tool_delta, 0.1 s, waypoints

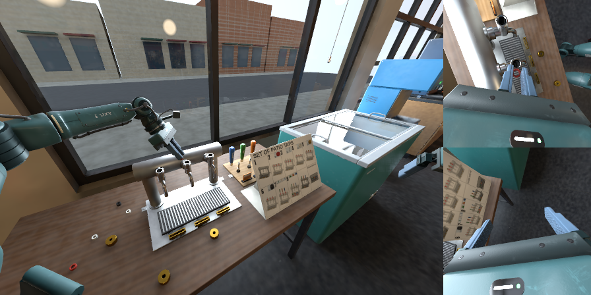R 513 246 255, 30 85 42, 82 -1 -58, 110. L -162 315 481, 49 87 1, -1 1 -100, 17. Base. Head 15 30. Camera 606, 0 51 86, 100 0 0

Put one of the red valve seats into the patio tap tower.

R500499500500500499500 L516498511500500500483 B500500500
